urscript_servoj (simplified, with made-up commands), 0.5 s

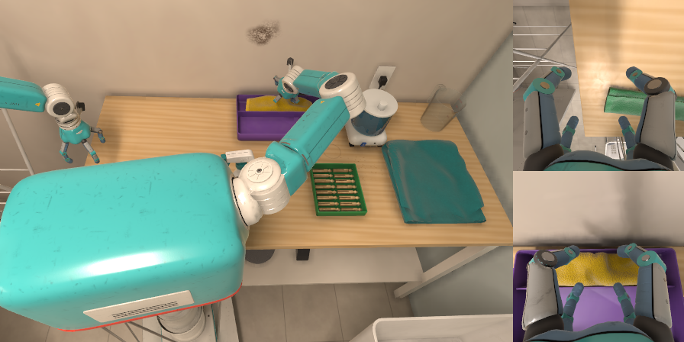R joints 82 72 -112 77 -102 24 4, 611 -518 112, 60 -11 -80, -68 -60 -43, 73, tips 0 -43 123, 43 0 123, 0 43 123, -43 0 123. L joints 107 49 -119 107 -74 51 11, 429 194 125, 0 0 -100, 57 -82 0, 100, tips 0 57 123, 56 0 123, 0 -56 123, -56 0 123. Torso joints 555. Base. Camera -298 -141 992, 53 -18 -83, -21 -97 7
right: servoj([1.4372, 1.2647, -1.9568, 1.3417, -1.7795, 0.4275, 0.0666])
right: rq_move(108)
right: set_thumb([0.000, -0.043, 0.123])
right: set_index([0.043, 0.000, 0.123])
right: set_middle([0.000, 0.043, 0.123])
right: set_ring([-0.043, 0.000, 0.123])
left: servoj([1.8597, 0.8626, -2.0696, 1.8733, -1.2983, 0.8988, 0.1933])
left: rq_move(53)
left: set_thumb([0.000, 0.057, 0.123])
left: set_index([0.056, 0.000, 0.123])
left: set_middle([0.000, -0.056, 0.123])
left: set_ring([-0.056, 0.000, 0.123])
set_torso([0.555])
set_base([0.000, 0.000, 0.0000])

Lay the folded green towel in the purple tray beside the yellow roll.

right: servoj([1.4593, 1.2753, -1.9538, 1.3967, -1.8083, 0.4681, 0.1132])
right: rq_move(59)
right: set_thumb([0.000, -0.057, 0.123])
right: set_index([0.057, 0.000, 0.123])
right: set_middle([0.000, 0.057, 0.123])
right: set_ring([-0.057, 0.000, 0.123])
left: servoj([1.8675, 0.8537, -2.0734, 1.9160, -1.3243, 0.8839, 0.2331])
left: set_index([0.057, 0.000, 0.123])
left: set_ring([-0.057, 0.000, 0.123])
